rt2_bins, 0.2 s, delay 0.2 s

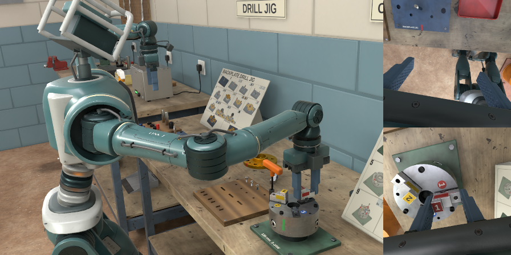R 540 -366 123, 0 -1 -100, 99 17 0, 44. L 269 318 312, 0 0 -100, 0 -100 0, 110. Base. Camera 48 -1234 628, 22 93 -31, 97 -25 -7

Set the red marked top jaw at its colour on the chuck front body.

0 128 127 125 128 128 128 177 128 128 128 128 128 128 0 128 128 128
